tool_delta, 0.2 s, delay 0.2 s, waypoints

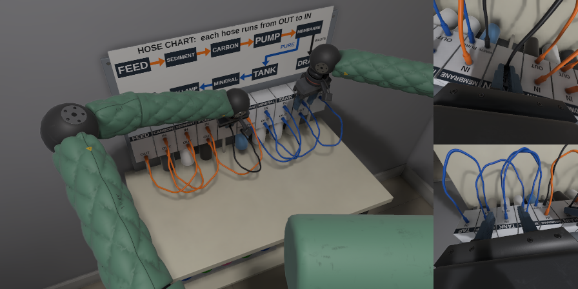R 280 743 926, -12 97 22, -88 0 -48, 50. L 22 835 930, -9 87 49, -93 10 -35, 11. Camera 1827, -2 71 70, 100 3 0

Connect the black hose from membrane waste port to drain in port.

R501500500 L502500494500499500512
